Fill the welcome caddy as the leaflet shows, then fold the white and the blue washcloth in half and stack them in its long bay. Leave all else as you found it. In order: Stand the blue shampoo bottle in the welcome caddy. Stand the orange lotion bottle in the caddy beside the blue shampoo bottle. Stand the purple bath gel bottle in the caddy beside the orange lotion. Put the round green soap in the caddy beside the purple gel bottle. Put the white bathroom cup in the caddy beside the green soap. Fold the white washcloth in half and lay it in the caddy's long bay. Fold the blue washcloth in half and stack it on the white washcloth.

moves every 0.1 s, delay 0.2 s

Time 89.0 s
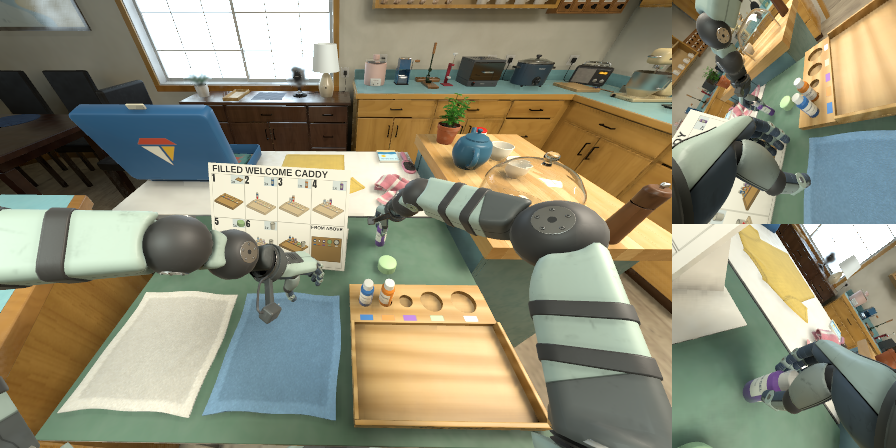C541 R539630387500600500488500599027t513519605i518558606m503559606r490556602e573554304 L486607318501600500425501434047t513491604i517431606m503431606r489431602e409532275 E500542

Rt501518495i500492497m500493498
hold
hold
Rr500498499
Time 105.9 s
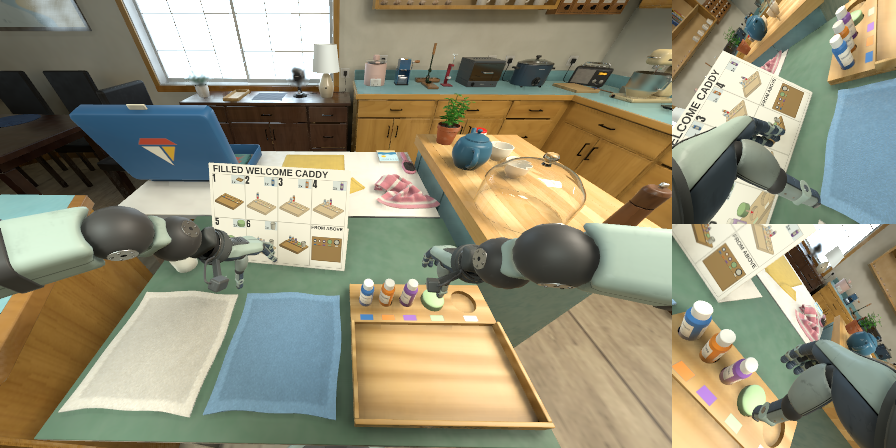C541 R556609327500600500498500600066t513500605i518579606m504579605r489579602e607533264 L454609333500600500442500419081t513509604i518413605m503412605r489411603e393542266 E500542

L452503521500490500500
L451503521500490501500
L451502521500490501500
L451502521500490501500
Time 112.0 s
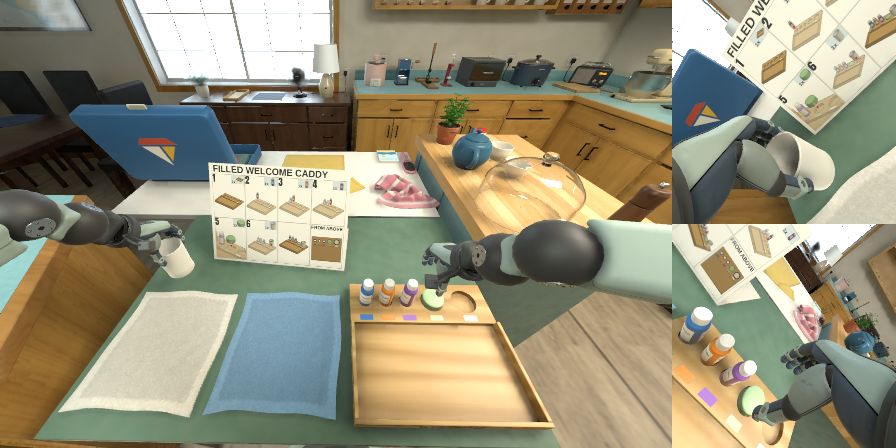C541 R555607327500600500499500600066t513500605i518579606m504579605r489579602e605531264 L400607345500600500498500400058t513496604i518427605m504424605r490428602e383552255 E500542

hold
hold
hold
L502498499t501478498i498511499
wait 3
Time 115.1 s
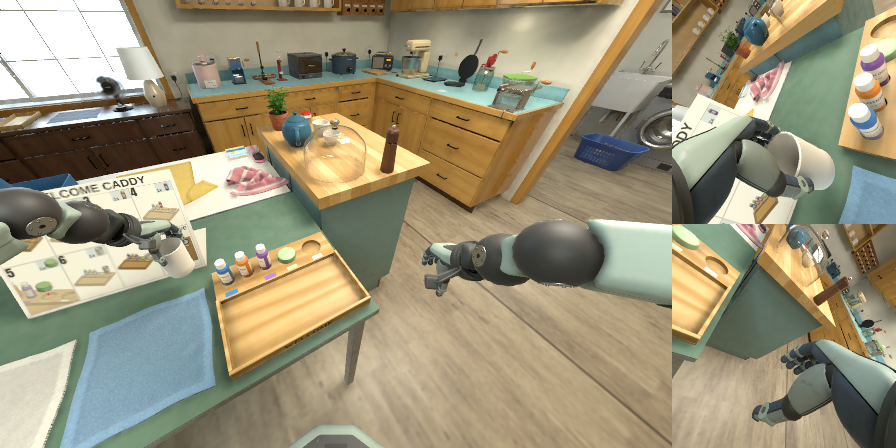C541 R555607327500600500499500600066t513500605i518579606m504579605r489579602e605531264 L400607345500600500499500400058t513496604i517427605m503424605r490428602e384551255 E500542

L509499509t499478498i500511500
L519499520
L529500529500501500500
L537501534
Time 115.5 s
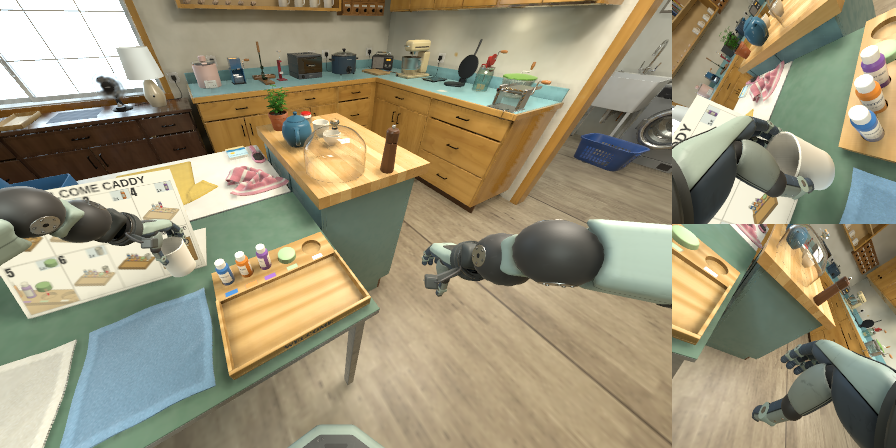C541 R555607327500600500499500600066t513500605i518579606m504579605r489579602e605531264 L402607347500600500499500400058t513496604i517427605m503424605r490428602e385550257 E500542

L542501534501501500500
L544500532501501500500
L545499528501502500500
L547499526
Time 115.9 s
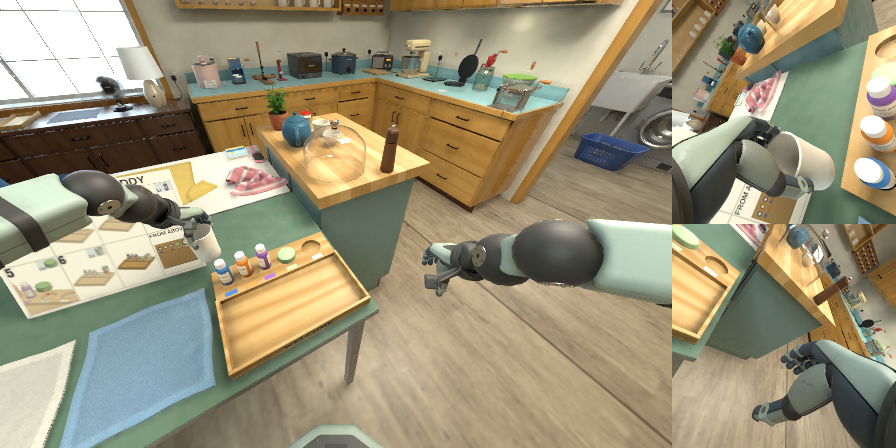C541 R555607327500600500499500600066t513500605i518579606m504579605r489579602e605531264 L416608360500600500497500400058t513496604i518427605m503424605r490428602e395544271 E500542

L548498523500501500500
L550498521500501500500
L550499519501502500500e536502526
L551499516e536505524
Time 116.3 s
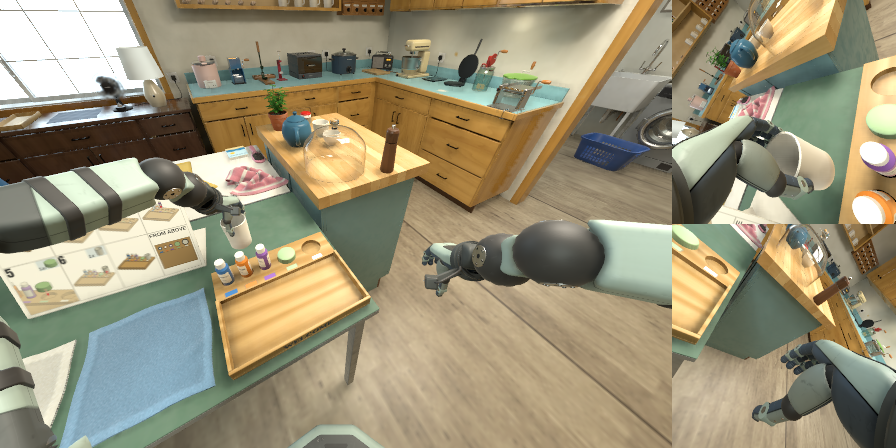C541 R555607327500600500499500600066t513500605i518579606m504579605r489579602e605531263 L435608372500600500495500400058t513496604i518427605m503424605r490428602e409541285 E500542

L552500513500502500500
L553502509500502500500
L553505502501503500500
L551508496501503500500
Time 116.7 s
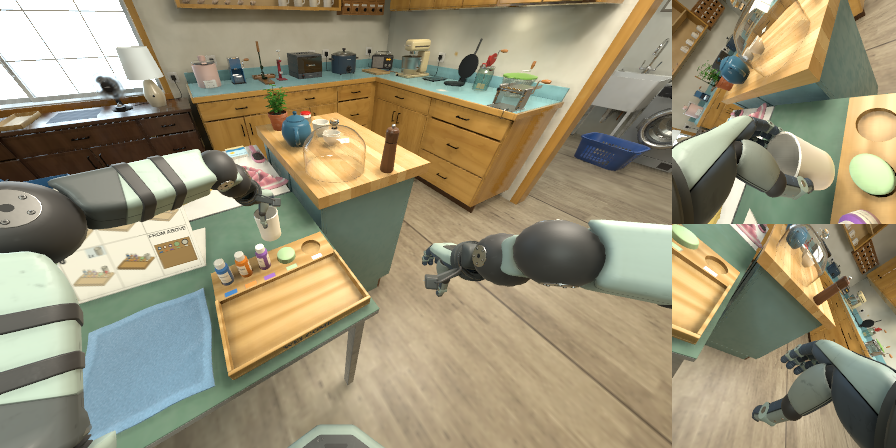C541 R555607326500600500499500600066t513500605i518579606m504579605r489579602e605531263 L456608379500600500493500400058t513496604i518427605m503424605r490428602e424541294 E500542

L545513491501503500500
L536517491500503500500
L522519493
L509516497
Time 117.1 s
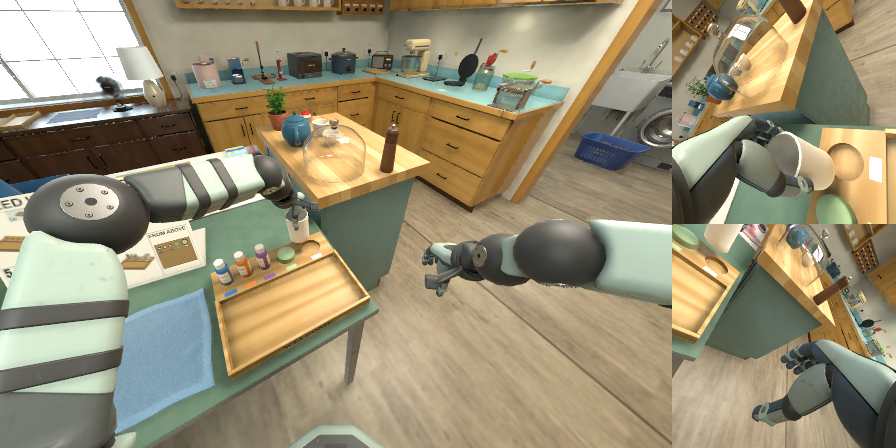C541 R555607326500600500499500600066t513500605i518579606m504579605r489579602e605531263 L477611379500600500489500401058t513496604i518427605m503424605r490428602e437542299 E500542

L501510498
hold
hold
hold
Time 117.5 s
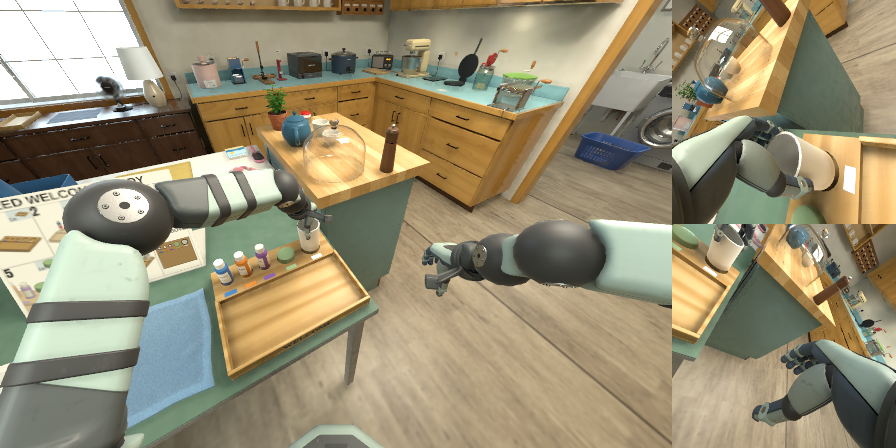C541 R555607326500600500499500600066t513500605i518579606m504579605r489579602e605531263 L483618377499600500487500401058t513496604i518427605m504424605r490428602e441545301 E500542

hold
hold
L498499499
L497499499
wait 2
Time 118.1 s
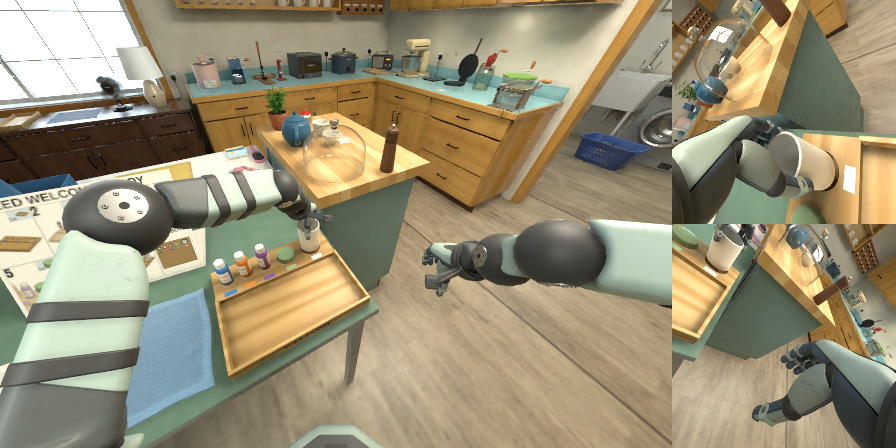C541 R555607326500600500499500600066t513500605i518579606m504579605r489579602e605531263 L483618377500600500487500401058t513496604i518427605m504424605r490428602e440545301 E500542

hold
L500500499
L502500498t501478498
L502502498
L501503498
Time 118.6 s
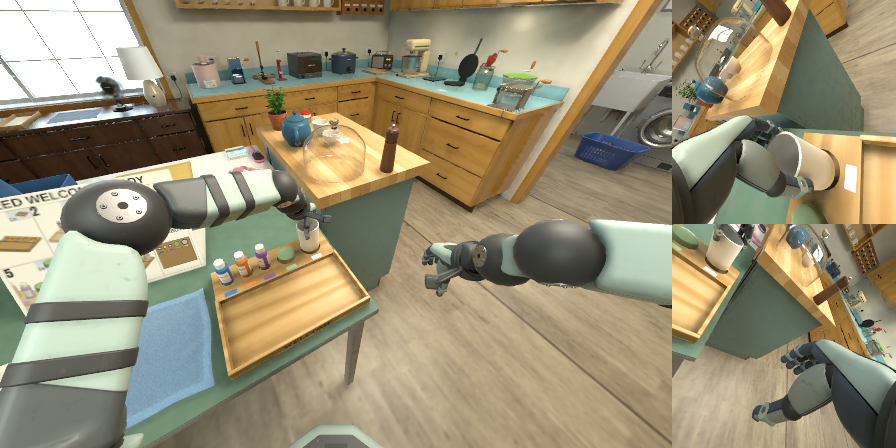C541 R555607326500600500499500600066t513500605i518579606m504579605r489579602e605531263 L483618378500600500487500401058t513496604i518427605m504424605r490428602e440545301 E500542

L500505499
L499505499
L499506499
L499505499
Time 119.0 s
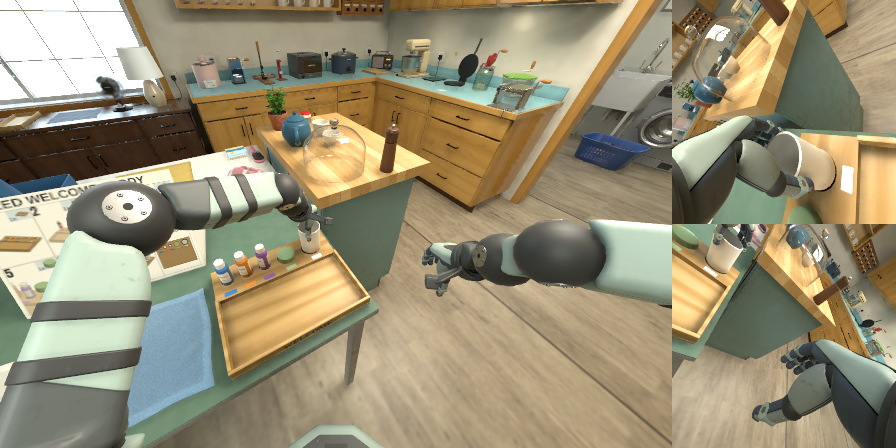C541 R555607326500600500499500600066t513500605i518579606m504579605r489579602e605531263 L484620377500600500487500401058t513496604i518427605m504424605r490428602e441546301 E500542

L499505499
L499505499
L499505498
L499505498
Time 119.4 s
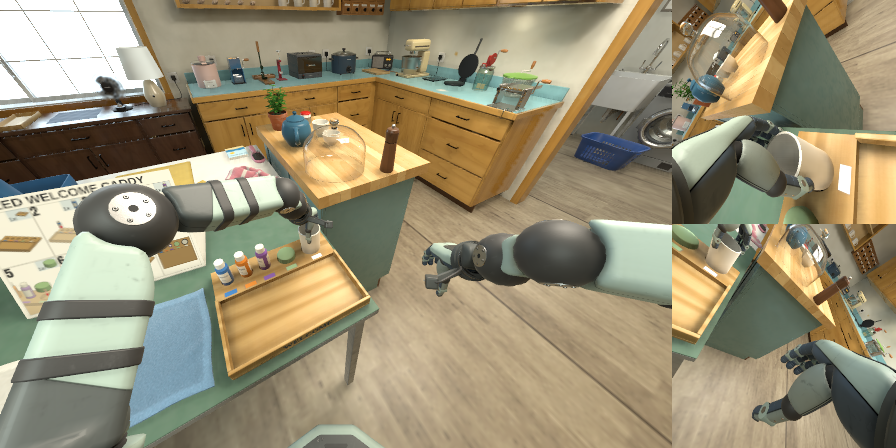C541 R555607326500600500499500600066t513500605i518579606m504579605r489579602e605531263 L484623377500600500487500401058t513496604i518427605m504424605r490428602e441547302 E500542

hold
L499501499
hold
hold
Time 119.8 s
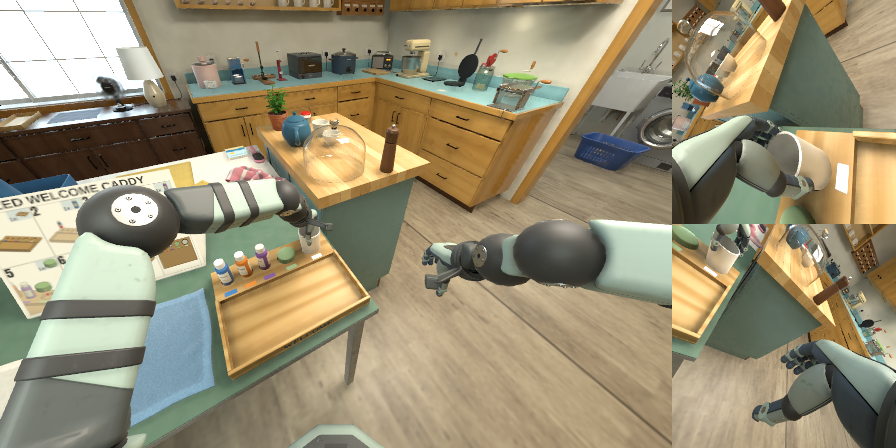C541 R555607327500600500499500600066t513500605i518579606m504579605r489579602e605531263 L484624377500600500487500401058t514496604i518427605m504425605r490428602e440548303 E500542

Lt499484500i499508500m500505500r501503500
Lt500496500i500502500m500501500r500501500
Lt500501500i500499500m500499500r500499500
hold
Li500499500m500499500r500498500
Lt500500501i500499500m500499500
Lt500502500i500496500m500496500r500496500
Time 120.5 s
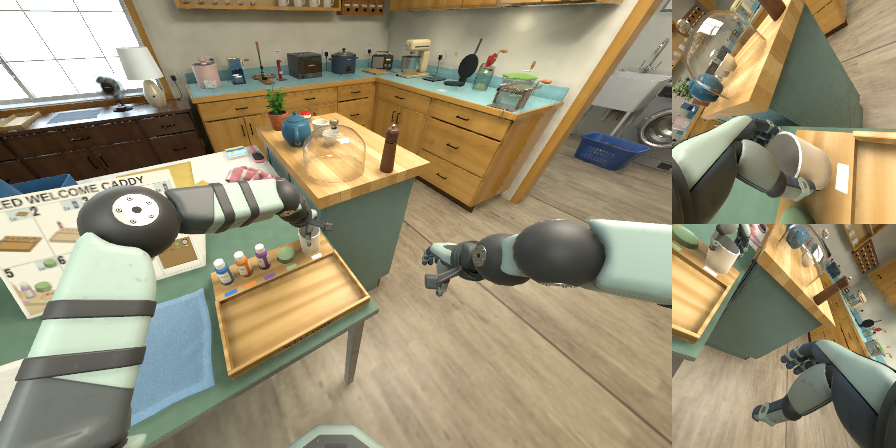C541 R555607327500600500499500600066t513500605i518579606m504579605r489579602e605531263 L483624377500600500487500401062t514499604i518425605m503423605r490427602e441548303 E500542

Lt500507500i500493500m500493500r500491500
Lt499510499i500492500m500491500r500490500
Lt499507499i500493500m500494500r500491500
Lt499502500m500498500
hold
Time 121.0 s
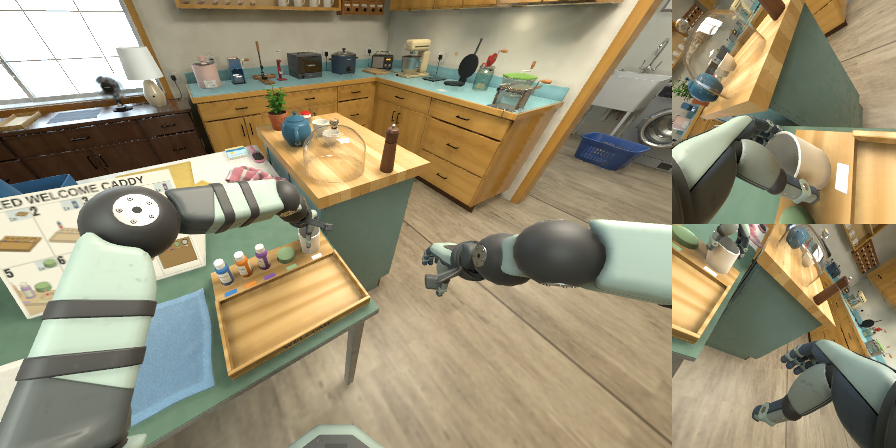C541 R555607326500600500499500600066t513500605i518579606m504579605r489579602e605531263 L483624377500600500487500401079t513507604i518417605m503415605r490417602e441548303 E500542

hold
hold
L499486499e498497499
L499471499
L499460496501501499500
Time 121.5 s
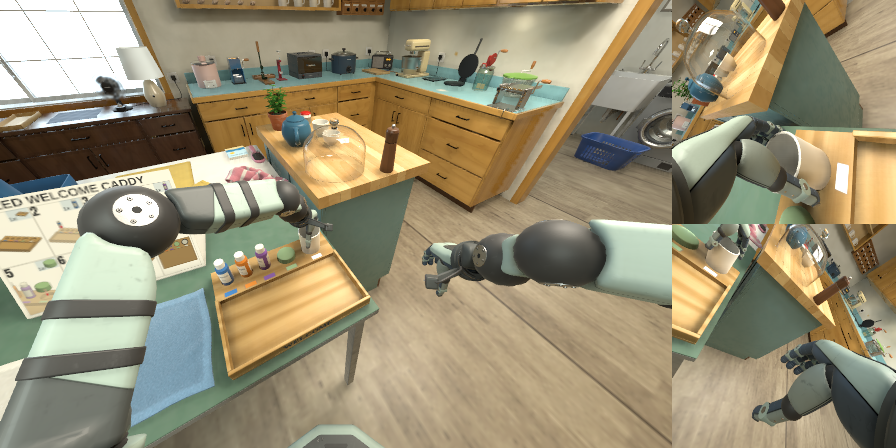C541 R555607326500600500499500600066t513500605i518579606m504579605r489579602e605531263 L483624377500600500487500401081t512507604i518414605m503414605r490414602e441548303 E500542

L499458493501503499500
L498466493500503500500
L498477494
L499488496500501500500
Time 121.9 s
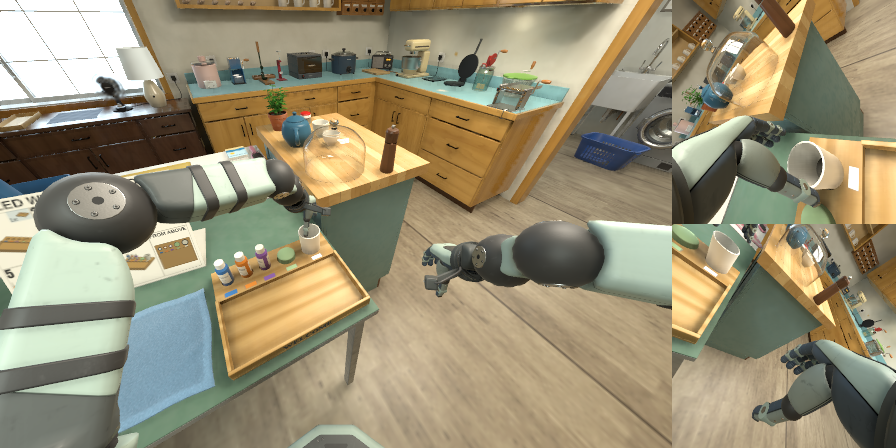C541 R555607326500600500499500600066t513500605i518579606m504579605r489579602e605531264 L483609376501600501485501401081t512507604i518414605m503414605r490414602e438542299 E500542

hold
hold
hold
Li499500500m500501500
Li498499500m500512499r500507500
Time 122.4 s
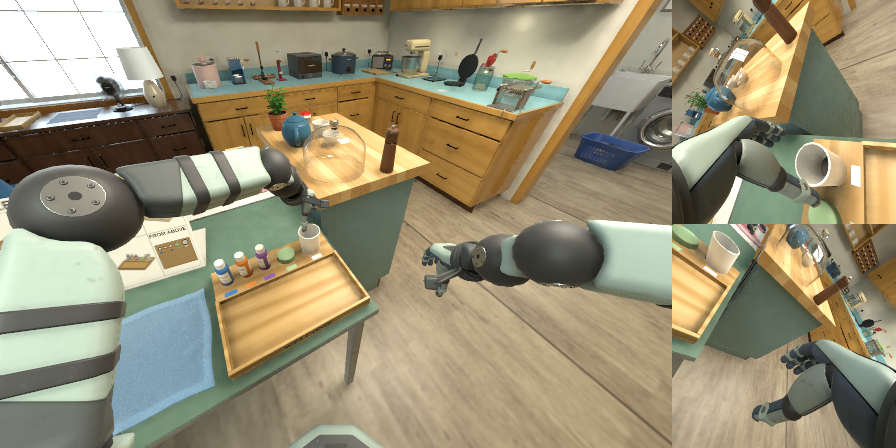C541 R555607326500600500499500600066t513500605i518579606m504579605r489579602e605531263 L483605375500600501483501401081t512507604i518414605m503414605r490414602e438539297 E500542

Lt500502499i496498499m500536487r500531495
Lt500503499i496497499m501545467r501548476
Lm502533461r502543457
Lm502514471r502523462
hold
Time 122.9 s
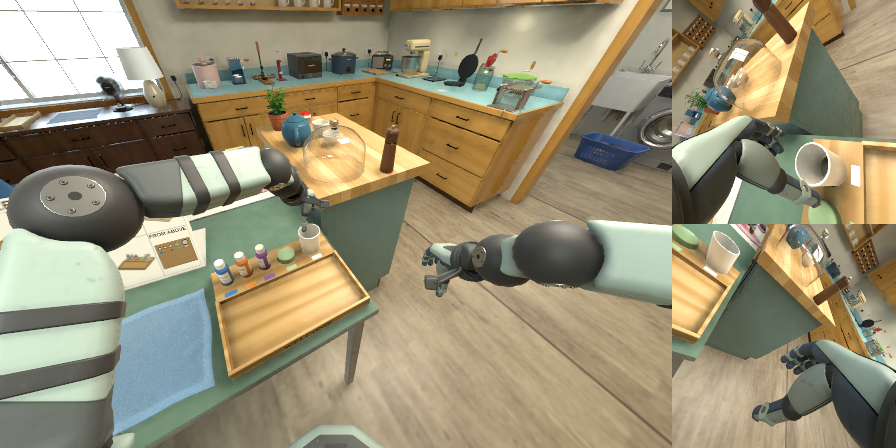C541 R555607326500600500499500600066t513500605i518579606m504579605r489579602e605531263 L483605375500600501483501401065t512509604i515413605m504449592r490444597e438539297 E500542

Lm500501495r501501493
Li499500500r500499496
Lr500499497
hold
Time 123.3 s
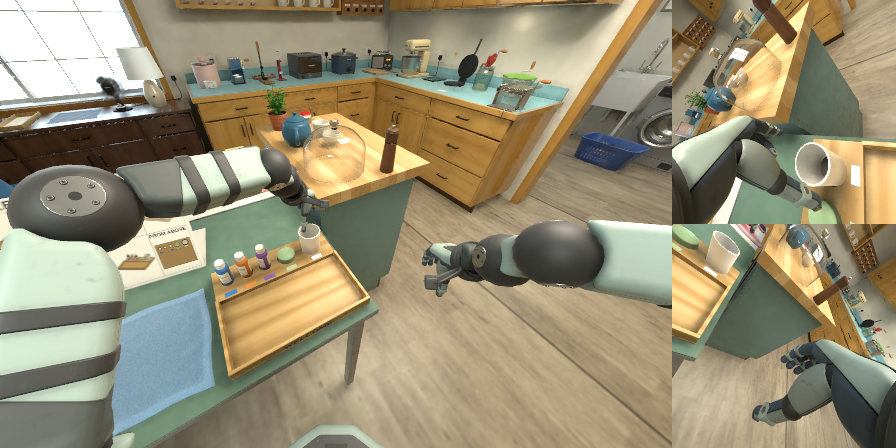C541 R555607326500600500499500600066t513500605i518579606m504579605r489579602e605531263 L483605375500600501483501401061t512510603i513411604m505463563r492467559e438539297 E500542

Rt500499500m500499500
Rt500497500i499503500m500489498r500494500
Rt500494500i497507500m500470485r500476494
Rt500491499i496509498m501463469r501459476
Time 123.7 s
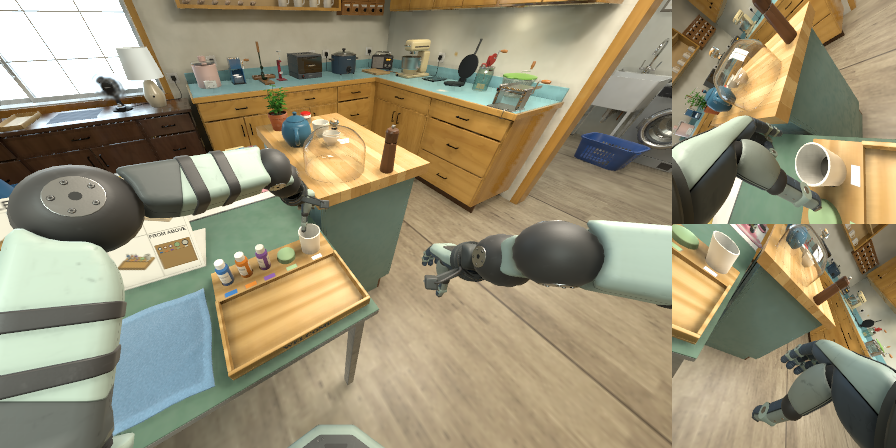C541 R555607326500600500499500600066t513500605i518579606m504578605r489579602e605531263 L483605375500600501483501401061t512510603i513411604m505463562r492466556e438539297 E500542

Rt500492499i496507498m501471465r502462458
Rm501487475r502479462
Rr501495478
Rm500498494
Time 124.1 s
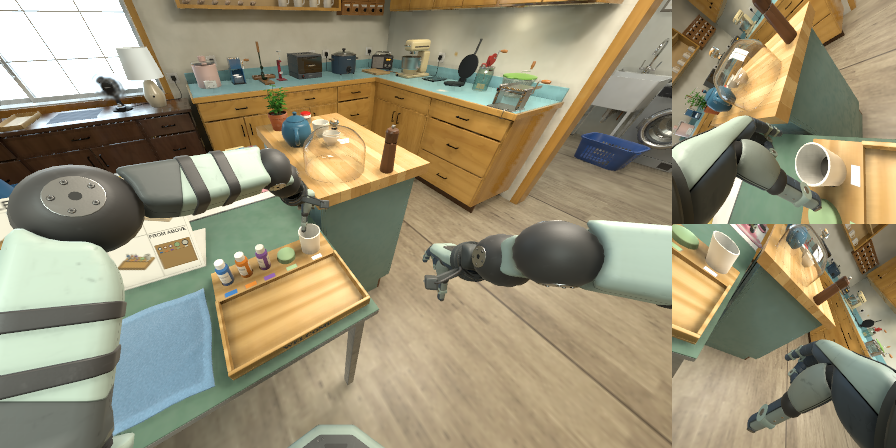C541 R555607326500600500499500600060t513491604i513588604m505539573r491535570e605531263 L483605375500600501483501401061t512510603i513411604m505463562r492466556e438539297 E500542

Rm500500495r500500497
hold
hold
hold
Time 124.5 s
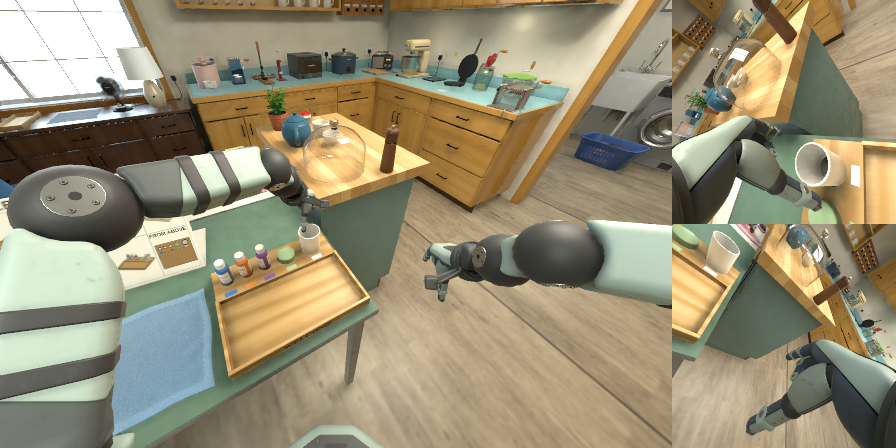C541 R555607326500600500499500600061t513489603i513589604m505537563r492534556e605531263 L483605375500600501483501401061t512510603i513411604m505463562r492466556e438539297 E500542

B499504504
B497511513
B493521525
B490531536
B487540546
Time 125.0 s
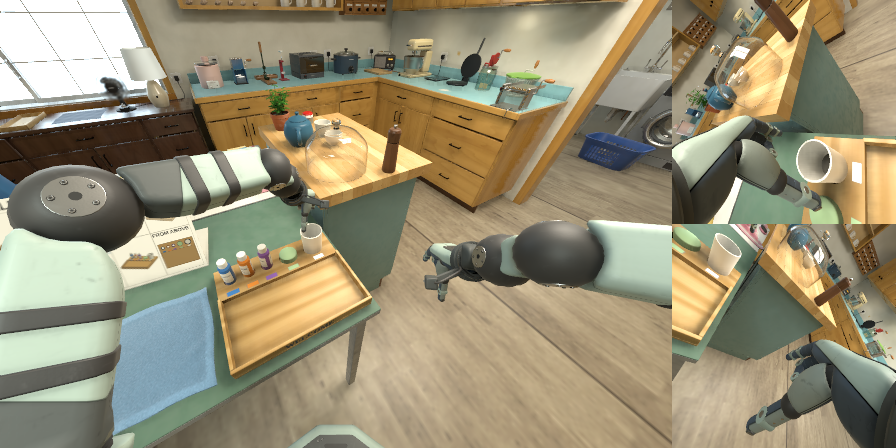C541 R555608326499600500499500600061t513489603i513589604m505537562r492534556e603531263 L483605375500600500483500401061t512510603i513411604m505463562r492466556e436539296 E500542

B484548555
B481554563
B478559570
B477563574
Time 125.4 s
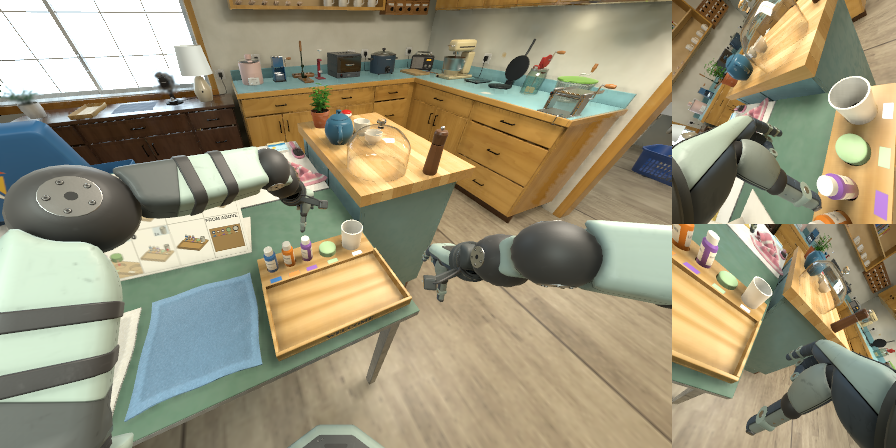C541 R554607326500600500499500600061t513489603i513589604m505537562r492534556e604531263 L482605374500600500483500401061t512510603i513411604m505463562r492466556e437538296 E500542

B476565577
B475567579
B475566579
B476565577
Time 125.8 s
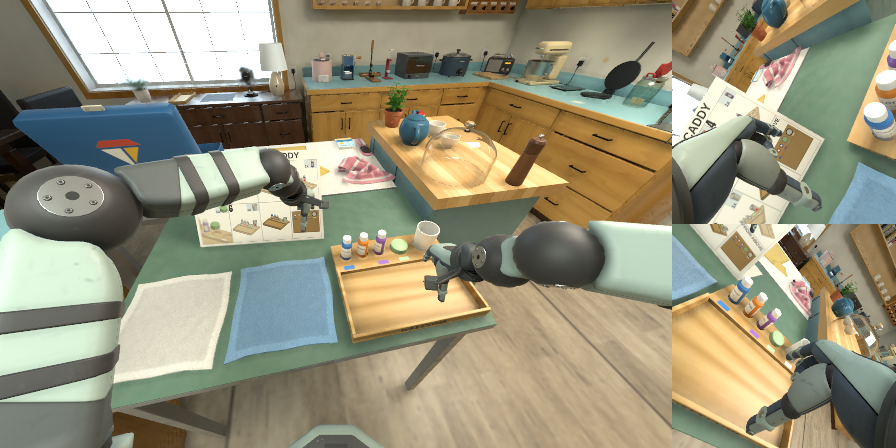C541 R555607326500600500499500600061t513489603i513589604m505537562r492534556e604531263 L483605374500600500483501401061t512510603i513411604m505463562r492466556e437538296 E500542

B477562574
B479558569
L501499499 B481553562
B484546553
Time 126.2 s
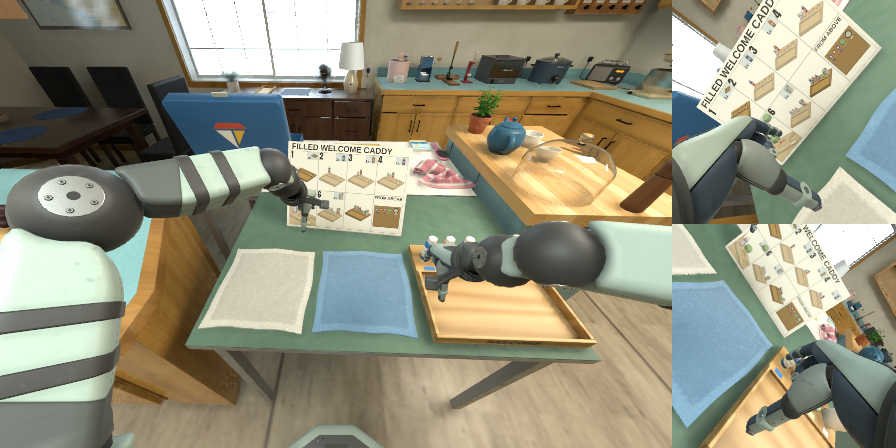C541 R555607326500600500499500600061t513489603i513589604m505537562r492534556e605531263 L483605374501600500483501401061t512510603i513411604m505463562r492466556e438538296 E500542

B487537544
B491529534
B494519523
B497510511
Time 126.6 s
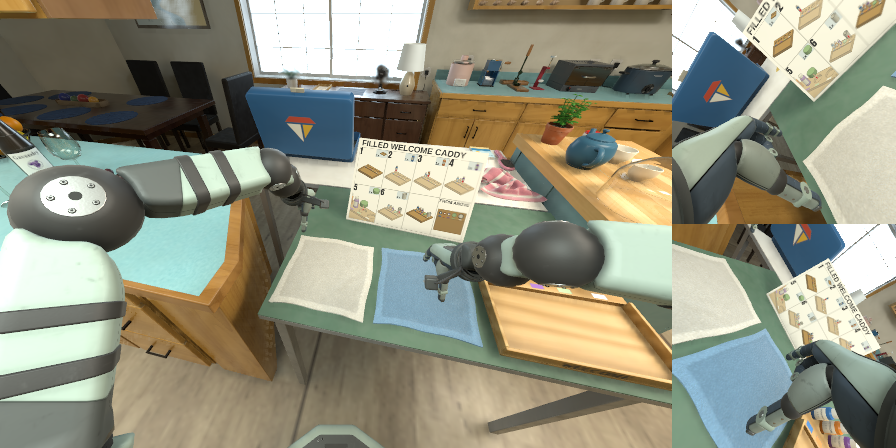C541 R556607326501600500499500600061t513489603i513589604m505537562r492534556e606531264 L484605375501600501483501401061t512510603i512411604m505463562r492466556e439539297 E500542

hold
hold
hold
hold
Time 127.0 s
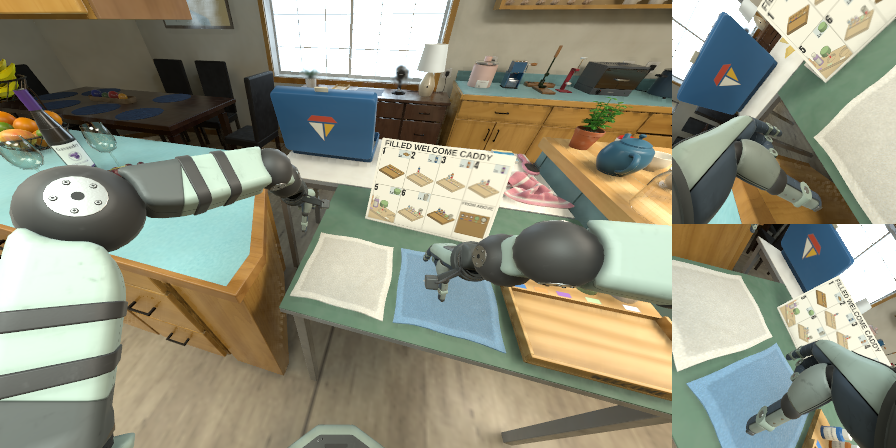C541 R556607327500600500499500600061t513489603i513589604m505537562r492534556e606532264 L484605375501600500483501401061t512510603i512411604m505463562r492466556e439539297 E500542

hold
hold
hold
hold
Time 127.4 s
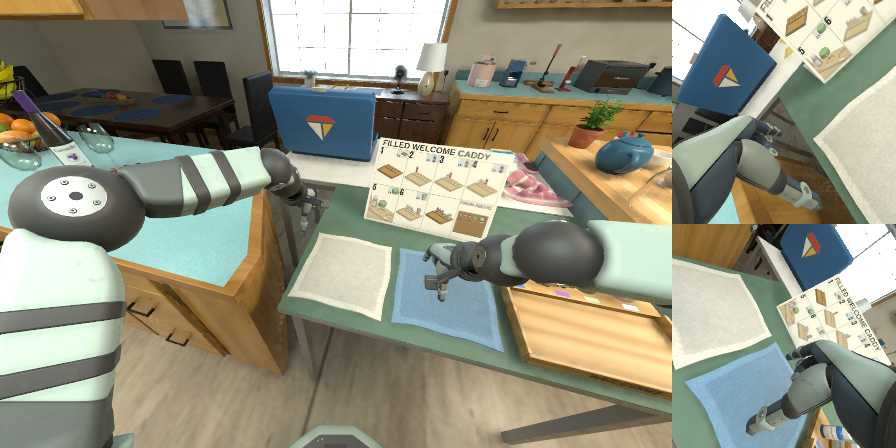C541 R555607326500600500499500600061t513489603i513589604m505537562r492534556e605531263 L483605375500600501483501401061t512510603i512411604m505463562r492466556e438539297 E500542

hold
hold
hold
hold
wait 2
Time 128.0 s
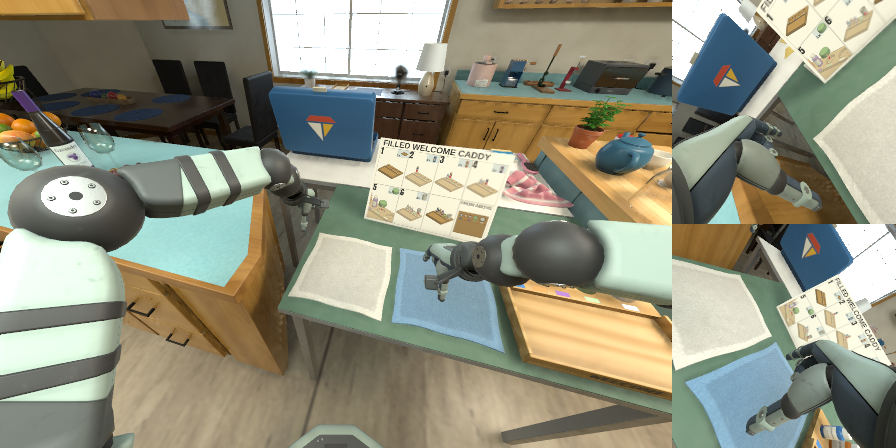C541 R555607326500600500499500600061t513489603i513589604m505537562r492534556e605531263 L483605375500600501483501401061t512510603i512411604m505463562r492466556e438539297 E500542

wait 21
R492507508500503500500t500507502i500492502 L500507495500501500500t500493501i500502501
R485516519500507500500t500511502i500489502 L500517491500503500500t500489501i500506501
R477523530500510500500t500513501i500487501 L500527489500504500500t500487501i500509501
R473525535500512500500t500512500i500488500 L500532488500505500500t500488500i500510500
R472528537500512500500t500509500i500489500 L501534485500505500500t500489500i500510500
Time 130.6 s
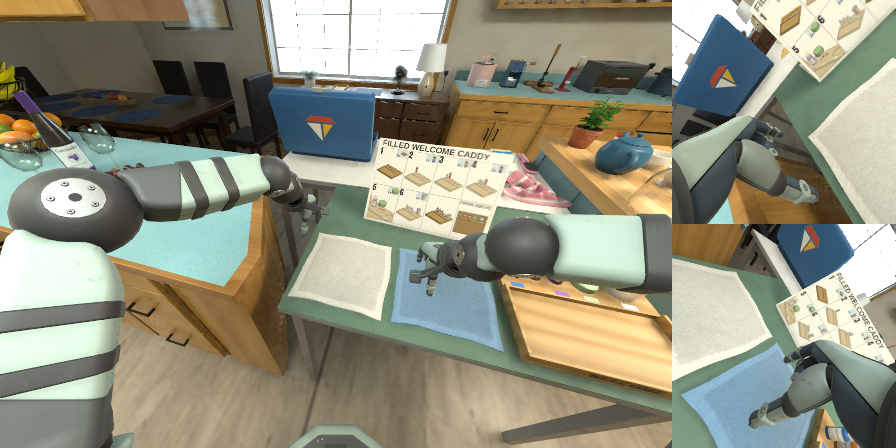C541 R551612332500600500506500600049t513497605i513581605m505537562r492534556e599530270 L483609373500600501481500402051t513502604i513416605m505463562r492466556e436539297 E500542

R473529535501512500500t500509500i500489500 L501534485500504500500t500489500i500510500
R478528528501510500500t500510500i500495500 L501530488500503500500t500493500i500511500
R484526521501507500500i500495500 L501526491500503500500t500495500i500506500
R492521512500504500500t500502499i500494499 L501519495t500498500i500505500
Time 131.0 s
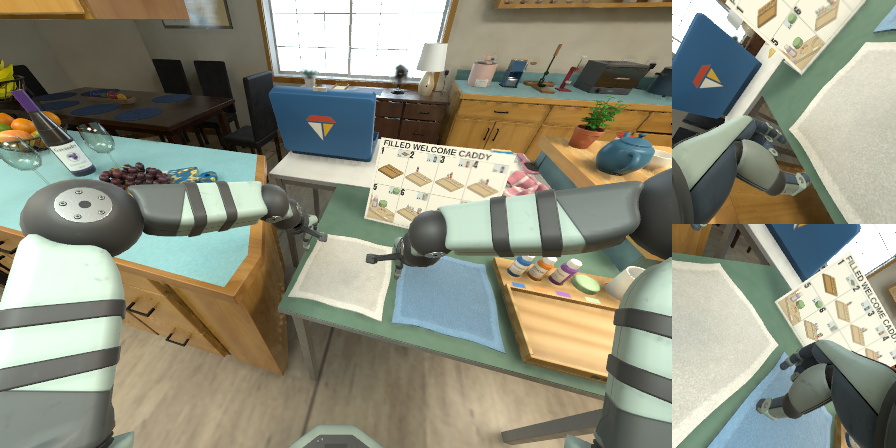C541 R540624346500600500522500597030t513509605i513567605m505537562r492534556e580532288 L484624367500600500475500403031t512489604i513428605m505463562r492466556e434544299 E500542

R497516504t500498500i500499500e494514512 L501513497t500498500i500504500
R500508499t500501500i500499500 L500506498r500500499
R501502498501500500500t500506500i500495500 L500501499t501492499i501510499m500500498r500500498
Rt501514498i501487498m501500498r500500498 Lt500499500i500501500m500500501r500500499
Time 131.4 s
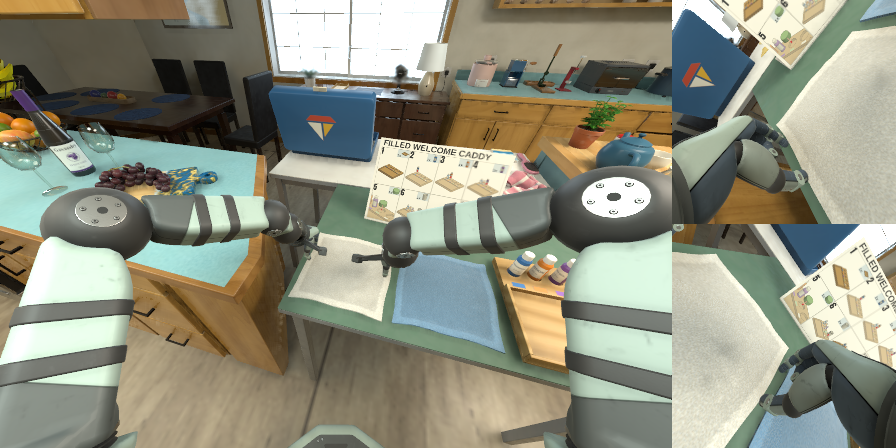C541 R537633351500600499527501596025t513513605i513563605m505537562r492534556e571538296 L485631366500600500473500404024t512486604i513435605m505463562r492466556e433548301 E500542

R500499499t500500499i500501500m500500501r500501500 Lt500501500m500500501r500500501
Rt500496500r500500501 Lr500500501
Rm500500501r500500501
L501499499
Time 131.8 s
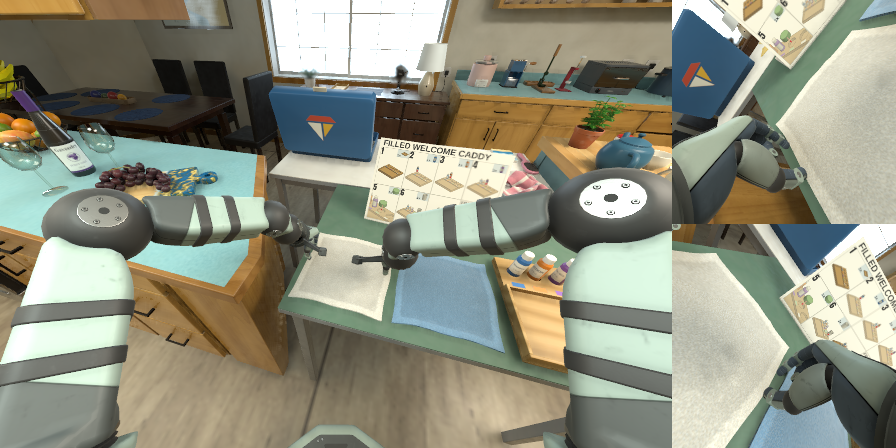C541 R537633351500600500527500596015t513520604i513558605m505537562r492534555e571539296 L484631366500600500473500404021t513484604i513438605m505463562r492466555e433548301 E500542

hold
L501499499
hold
hold
hold
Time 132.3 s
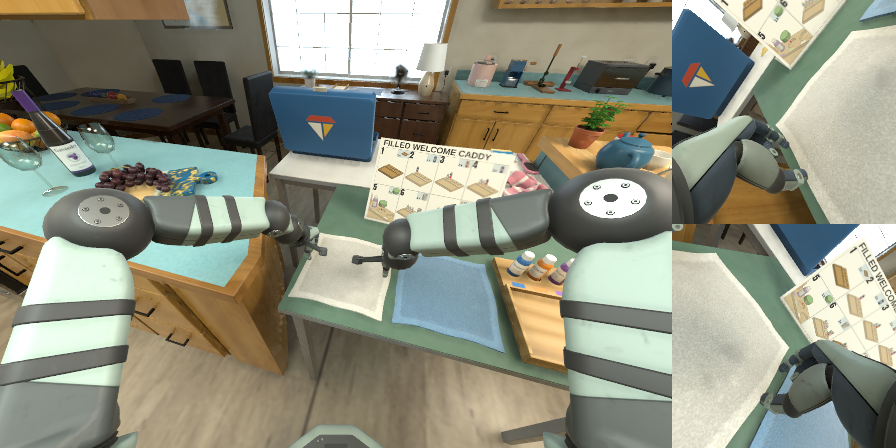C541 R537633351500600500527500596023t513515604i513563605m505537562r492534556e571539296 L485631366500600500473500404023t513485604i513437605m505463563r492466556e433548301 E500542

R500505500 L500505499
R499516500 L500516499
R499524501 L500523500
R499524501 L499523500499500500500
R499517500 L499517500
R500509499 L500509499
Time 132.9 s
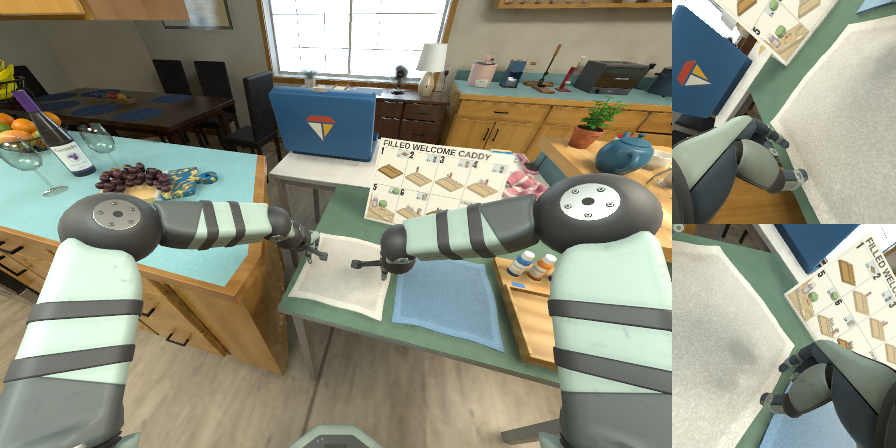C541 R537639351500600500527500596023t513515604i513563605m505537562r492534556e569542299 L485637366500600500473500404023t513485604i513437605m505463563r492466556e434551303 E500542

R500503499
L500501498
Li500499500
hold
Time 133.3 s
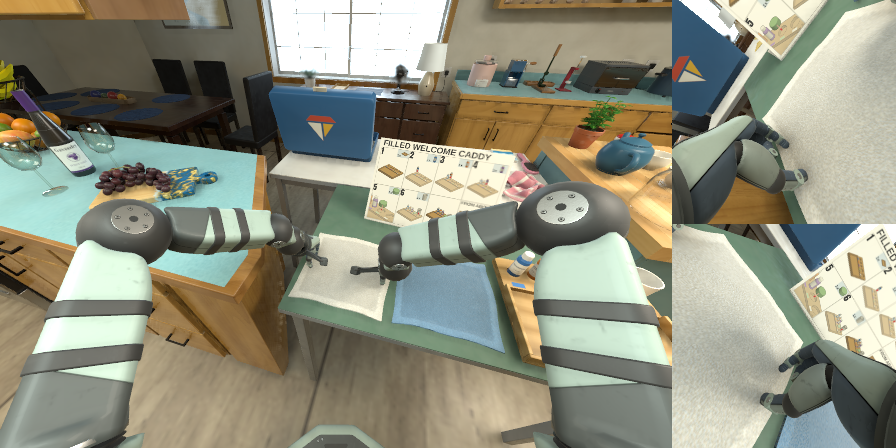C541 R537644352500600500527500596023t513515604i513563605m505537562r492534556e568546301 L485641367500600500473500404022t512485604i513437605m505463563r492466556e435554304 E500542

R500499499
R500500499 Li500499501
R500501499
R500502499 L500502499
R500502499
R500502499 Li500498500
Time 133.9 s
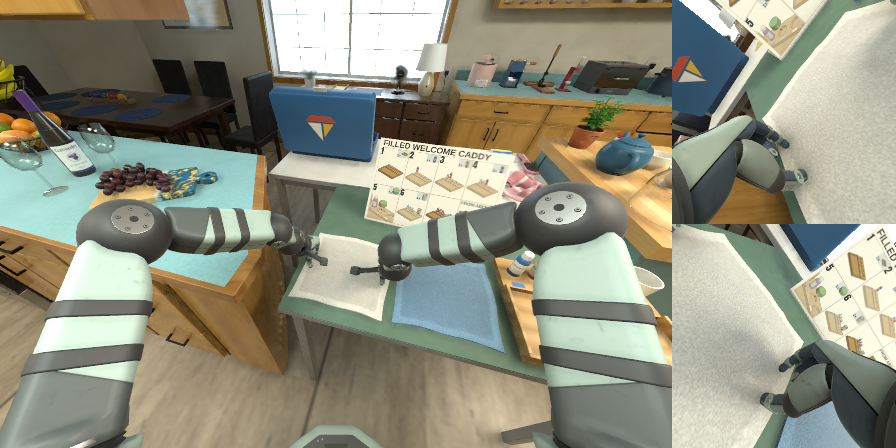C541 R537644352500600500527500596023t513515604i513563605m505537562r492534556e568546301 L485641367500600500473500404022t512485604i513437606m505463562r492466556e435554304 E500542

hold
Lt501500501
Li500497500
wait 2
R500502499i499501500
Rt500504500i500497500 Lt501495499i500502500
Rt500505500i500495500 Lt500493499i500504500
L500501499
R500503499t500505500i500495500 Li500504500
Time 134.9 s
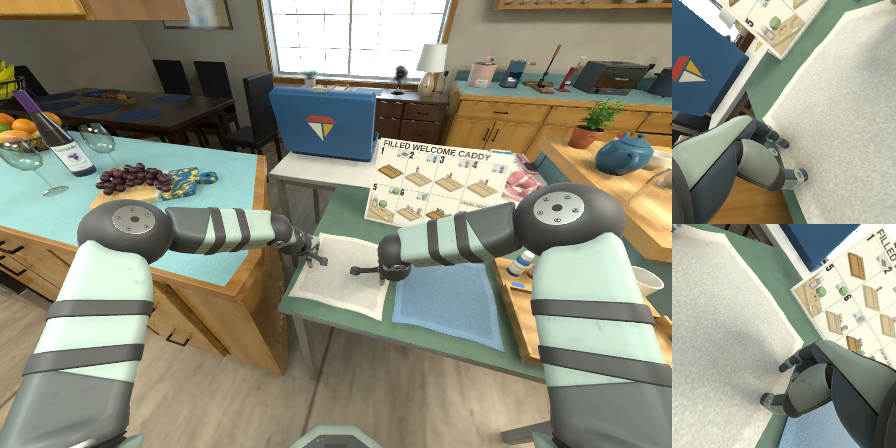C541 R537644352500600501527499596022t512515604i512563605m505537562r492534556e568546302 L485642367500600500473500404022t512484605i513437605m505463563r492466556e435554304 E500542

Rt500505500i500494500 L500502498t500495500i500505500
R501502499t500501500
Ri501495500 Lt500496500i500506500
Rt501508499i501492499r500500499 Lt500495500
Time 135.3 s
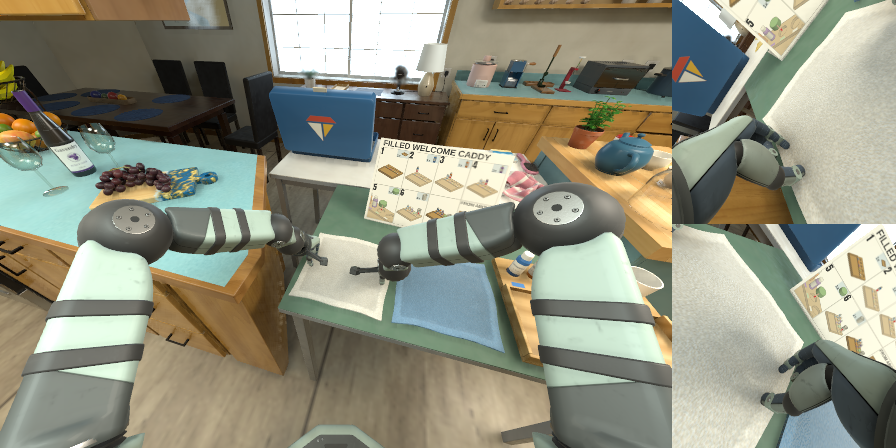C541 R537644352500600501527499596021t512516605i512562606m505537562r492534556e568546302 L485641367500600500473500404016t512479605i512438606m505463562r492466556e435554304 E500542

Rt501514497i502487497m500500498r500500497 Lt500494500i500507500
Rt501518496i502483495m500500497 L499503498i500502499
R500502498t501515497i502485496 Lt501493499
Rt501510498m500500497r500500498 Lt501492499
